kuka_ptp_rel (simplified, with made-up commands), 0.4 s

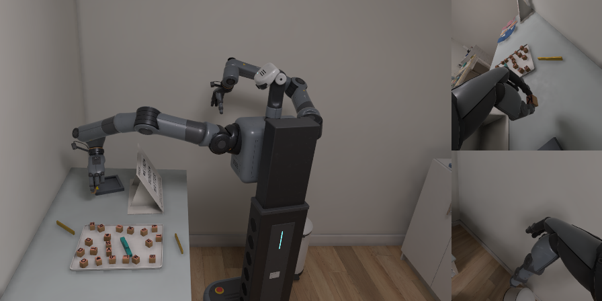R joints 103 38 -63 93 -107 95 -106, 498 86 331, 0 0 -100, 100 0 0, 96, tips 17 -13 122, 29 106 123, 6 107 125, -18 107 121. L joints 0 111 -44 64 -73 93 -39, 226 707 87, -1 0 -100, 100 1 -1, 8, tips 16 -29 123, 25 -61 125, 6 -45 63, -14 -43 56. Torso joints 627. Base. Camera -1255 694 959, 85 -32 -42, -32 -94 8

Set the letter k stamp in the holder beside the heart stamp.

L: PTP_REL {A1 8.86, A2 -5.95, A3 8.23, A4 8.95, A5 -26.71, A6 -5.76, A7 -21.69}
L: GRIP(0.0)
